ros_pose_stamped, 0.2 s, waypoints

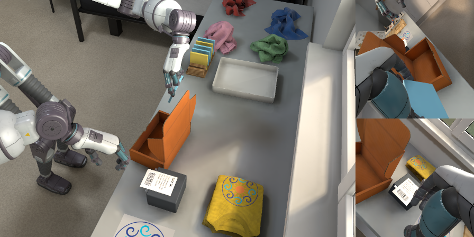R 668 -355 938, 0 0 -100, 96 28 0, 44, tips 21 26 153, 30 90 154, 5 91 154. L 748 91 906, 18 -2 -98, 2 100 -1, 59, tips 22 -3 153, 21 -108 155, 9 -56 79. Base. Camera 1067 -850 1830, -21 63 -75, 95 32 0
right_pose: {position: {x: 0.6682, y: -0.3548, z: 0.9382}, orientation: {x: -0.601, y: -0.799, z: 0.001, w: 0.002}}
right_gripper: {position: 0.0442}
right_thumb: {thumb_x: 0.0210, thumb_y: 0.0257, thumb_z: 0.1531}
right_index: {index_x: 0.0298, index_y: 0.0899, index_z: 0.1545}
right_middle: {middle_x: 0.0054, middle_y: 0.0907, middle_z: 0.1544}
left_pose: {position: {x: 0.7484, y: 0.0907, z: 0.9065}, orientation: {x: 0.010, y: 0.996, z: -0.007, w: 0.090}}
left_gripper: {position: 0.0589}
left_thumb: {thumb_x: 0.0218, thumb_y: -0.0025, thumb_z: 0.1535}
left_index: {index_x: 0.0213, index_y: -0.1080, index_z: 0.1546}
left_middle: {middle_x: 0.0085, middle_y: -0.0556, middle_z: 0.0787}
base: {forward: 0.0000, left: 0.0000, turn_left: 0.000}

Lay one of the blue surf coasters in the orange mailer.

right_pose: {position: {x: 0.6679, y: -0.3547, z: 0.9384}, orientation: {x: -0.601, y: -0.799, z: 0.000, w: 0.002}}
right_gripper: {position: 0.0443}
right_thumb: {thumb_x: 0.0211, thumb_y: 0.0254, thumb_z: 0.1531}
right_index: {index_x: 0.0298, index_y: 0.0898, index_z: 0.1544}
left_pose: {position: {x: 0.7448, y: 0.0227, z: 0.9055}, orientation: {x: 0.040, y: 0.995, z: -0.013, w: 0.095}}
left_gripper: {position: 0.0433}
left_thumb: {thumb_x: 0.0219, thumb_y: -0.0129, thumb_z: 0.1542}
left_index: {index_x: 0.0221, index_y: -0.0983, index_z: 0.1547}
left_middle: {middle_x: 0.0085, middle_y: -0.0557, middle_z: 0.0786}
base: {forward: 0.0000, left: 0.0001, turn_left: 0.000}
